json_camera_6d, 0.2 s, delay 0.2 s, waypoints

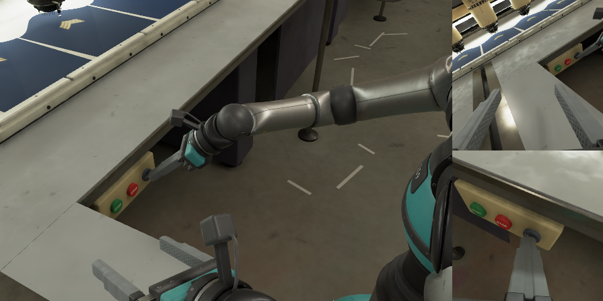R -155 52 871, -75 47 46, 7 -64 77, 0. L -110 130 491, -66 -14 74, 75 -17 64, 80. Camera 1341, 0 -77 -64
{"right": {"position": [-0.155, 0.052, 0.871], "rotation": [-0.655, -0.607, -0.449, 0.069, -0.640, 0.765], "gripper": 0.000}, "left": {"position": [-0.110, 0.130, 0.491], "rotation": [-0.034, -0.977, -0.212, 0.748, -0.166, 0.643], "gripper": 0.080}}

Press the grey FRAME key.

{"right": {"position": [-0.161, 0.050, 0.874], "rotation": [-0.651, -0.612, -0.449, 0.065, -0.634, 0.771], "gripper": 0.000}, "left": {"position": [-0.110, 0.130, 0.491], "rotation": [-0.034, -0.977, -0.212, 0.748, -0.166, 0.643], "gripper": 0.080}}
